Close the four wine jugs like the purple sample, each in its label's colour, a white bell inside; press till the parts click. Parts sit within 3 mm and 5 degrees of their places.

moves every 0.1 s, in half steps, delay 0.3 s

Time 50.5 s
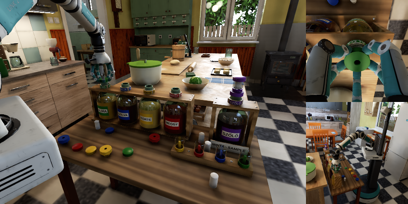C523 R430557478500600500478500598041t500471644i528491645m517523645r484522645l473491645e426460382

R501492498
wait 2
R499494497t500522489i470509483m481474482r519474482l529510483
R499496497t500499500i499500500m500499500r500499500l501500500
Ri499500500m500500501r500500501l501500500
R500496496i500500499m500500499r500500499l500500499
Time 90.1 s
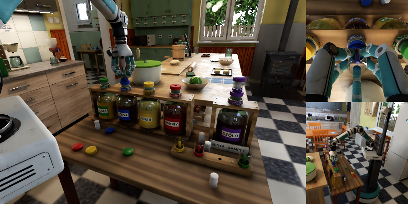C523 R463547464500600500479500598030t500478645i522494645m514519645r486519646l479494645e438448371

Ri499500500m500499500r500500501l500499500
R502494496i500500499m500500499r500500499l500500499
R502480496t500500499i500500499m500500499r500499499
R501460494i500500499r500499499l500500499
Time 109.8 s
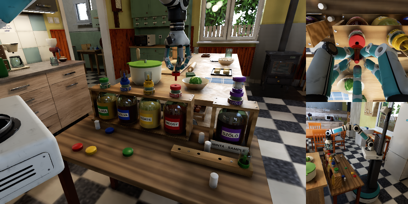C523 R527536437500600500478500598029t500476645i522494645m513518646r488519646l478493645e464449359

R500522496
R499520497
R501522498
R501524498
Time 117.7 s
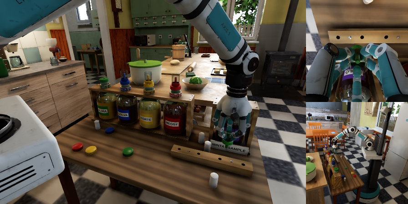C523 R565582377500600500479500598031t500478646i523493646m515520646r486519646l479494646e489461341

R412460551t500534475i457513462m471463461r527464462l543513460
R410462550t500535473i456513459m471462457r528463459l545513457
R409462550m471462458l544513458
R409462550
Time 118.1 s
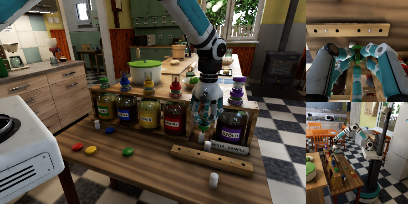C523 R546573389500600500479500598031t500478646i523493646m515520646r486519645l479494646e477449344

R410460550
R410462550
R409462548
R409462548
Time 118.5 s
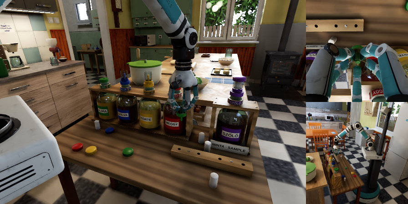C523 R526565401500600500479500598030t500479645i523494646m515520646r486519645l480494646e464441347

R409462548
R409464548
R410464550
R410464550
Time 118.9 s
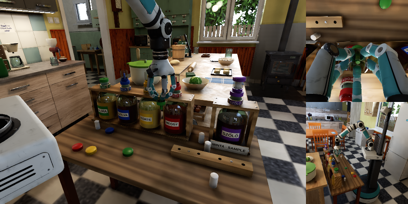C523 R506557412500600500479500598030t500479645i523494646m515520646r486519645l480494646e453436347

R412462551
R412464551i456512460m470462458r529463460
R413466554
R414466557
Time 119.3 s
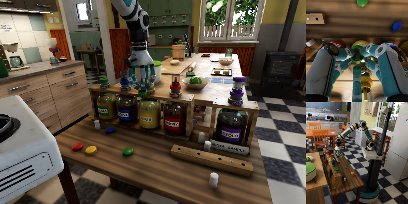C523 R486550424500600500479500598030t500479645i523494646m515520646r486519645l480494646e444433348

R415466559
R419468565
R422470569
R425472572
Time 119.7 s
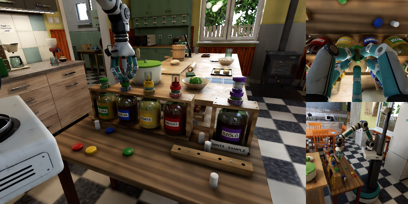C523 R467542436500600500479500598030t500479645i523494646m515520646r486519645l480494646e437432351

R430474576
R433476580m470462457r530463459l544514459
R436478581
R445480576
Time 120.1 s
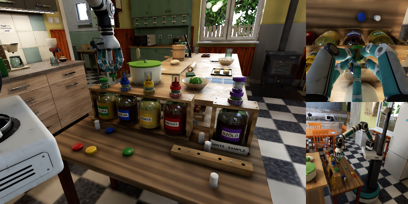C523 R449536452500600500479500598030t500479645i523494646m515520646r486519645l480494646e431436358

R453484567
R467486551
R477490533
R489494515t501534474m470462458l544512460
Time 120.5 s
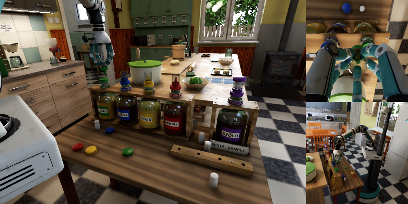C523 R435532470500600499479501598030t500479645i523494646m515520646r487520645l480495646e427446371

R497496503
hold
Rt501535473m469462457r529463459
hold
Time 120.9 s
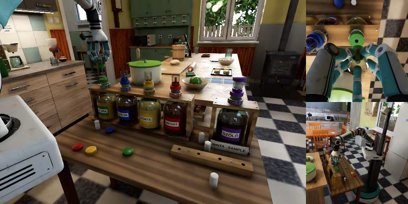C523 R430530479500600500479500598030t500479645i523494646m515520646r487520645l480494646e425453377

hold
R502498494
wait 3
R502514494
R503532493
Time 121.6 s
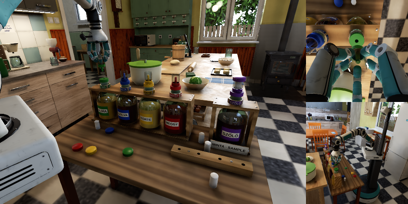C523 R430530479500600500479500598030t500479645i523494646m515520646r487520645l480494646e425453377

R503540493
R502538494t501535473i456511461m469463457r530464459
R500532496t501535473
R499524497t501535473
